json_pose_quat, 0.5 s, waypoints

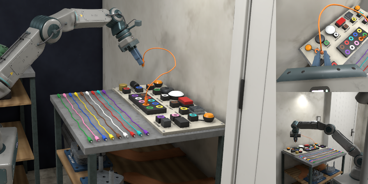R 699 321 143, 52 -27 -81, -45 -89 1, 11. Base. Camera 314 -1588 606, 18 94 -29, 98 -19 2
{"arm": {"position": [0.699, 0.321, 0.143], "rotation": [0.074, 0.926, -0.220, 0.297], "gripper": 0.011}, "base": [0.000, 0.000, 0.000]}

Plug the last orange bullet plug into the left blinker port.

{"arm": {"position": [0.737, 0.335, 0.078], "rotation": [0.058, 0.937, -0.166, 0.303], "gripper": 0.000}}
